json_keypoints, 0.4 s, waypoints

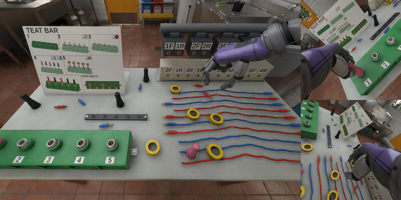R 451 -201 1003, 0 0 -100, 59 80 0, 32, tips 15 24 124, 24 71 125, 7 71 125, -10 40 66. L 312 478 945, -1 0 -100, -96 27 1, 18, tips 15 -30 124, 24 -63 125, 6 -63 125, -10 -40 64. Base. Head 0 50. Camera 181 0 1244, 64 0 -77, 0 -100 0
{"right": {"points": [451.1, -200.7, 1122.9, 435.5, -221.9, 1003.0, 466.4, -180.0, 1002.8], "thumb": [15.3, 23.7, 124.0], "index": [24.0, 70.6, 125.1], "middle": [6.6, 70.8, 125.4], "ring": [-9.8, 40.3, 66.1]}, "left": {"points": [313.3, 478.1, 1065.4, 293.9, 483.2, 945.6, 330.5, 472.9, 945.2], "thumb": [14.6, -29.9, 124.5], "index": [24.0, -63.0, 124.9], "middle": [6.2, -62.9, 125.1], "ring": [-9.8, -40.1, 63.9]}, "base": [0.0, 0.0, 0.000], "head": [0.000, 0.871]}

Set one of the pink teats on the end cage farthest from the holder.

{"right": {"points": [450.9, -200.5, 1122.9, 435.4, -221.7, 1002.9, 466.2, -179.9, 1002.8], "thumb": [15.4, 23.6, 124.0], "index": [24.0, 70.7, 125.1], "middle": [6.6, 71.4, 125.4], "ring": [-9.8, 40.4, 66.1]}, "left": {"points": [313.3, 478.2, 1065.4, 292.3, 483.7, 945.6, 332.1, 472.5, 945.2], "thumb": [14.6, -28.4, 124.6], "index": [24.0, -64.0, 124.9], "middle": [6.2, -63.9, 125.1], "ring": [-9.9, -40.1, 63.8]}}
